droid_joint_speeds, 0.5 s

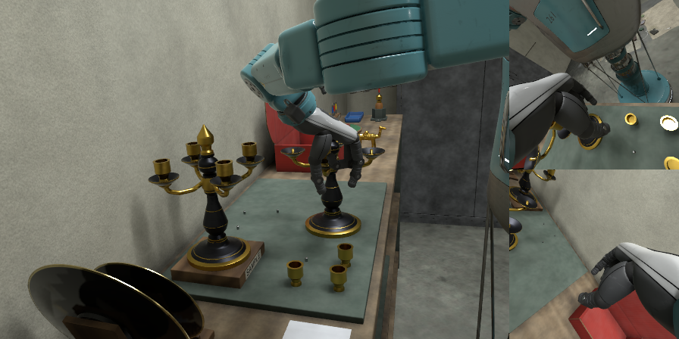R joints 126 75 -114 121 80 -57 31, 471 -302 264, 0 0 -100, 95 32 0, 28, tips 15 17 124, 15 76 125, 6 44 74. L joints 93 35 -97 93 124 -78 -88, 404 115 156, 0 0 -100, 76 64 0, 28, tips 15 -17 124, 15 -77 126, 6 -43 74. Torso joints 317. Camera 288 810 408, 34 -89 -30, -94 -33 -8

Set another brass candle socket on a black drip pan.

[0.00, 0.00, 0.00, 0.00, 0.00, 0.00, 0.00, 0.71, 0.000, 0.000, 0.000, 0.000, 0.000, 0.000, 0.000, 0.000, 0.000, -0.18, 0.33, -0.10, 0.31, -0.26, 0.57, 0.49, 0.71, 0.000, 0.000, 0.000, 0.000, 0.000, 0.000, 0.000, 0.000, 0.000, -0.001]
